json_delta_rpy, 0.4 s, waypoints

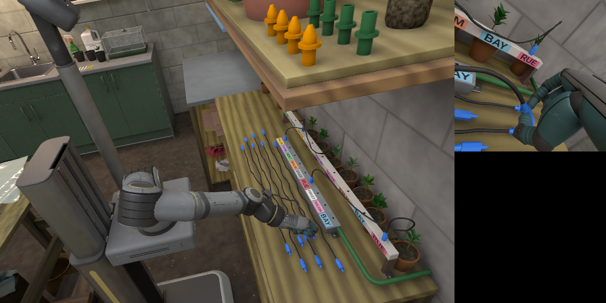R 516 -183 82, 35 -3 -94, 78 -54 31, 3, tips 15 27 91, 16 49 92, 5 38 53. Base. Camera 288 -665 814, 5 80 -60, 98 -16 -13

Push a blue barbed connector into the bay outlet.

{"arm": {"position": {"x": 52.2, "y": 36.4, "z": 6.7}, "rotation": {"roll": 20.7, "pitch": -13.1, "yaw": -16.6}, "grip": 0.00, "thumb": {"thumb_x": 2.0, "thumb_y": 20.0, "thumb_z": -13.0}, "index": {"index_x": 3.8, "index_y": -18.9, "index_z": -14.0}, "middle": {"middle_x": 0.0, "middle_y": 0.1, "middle_z": 0.0}}}
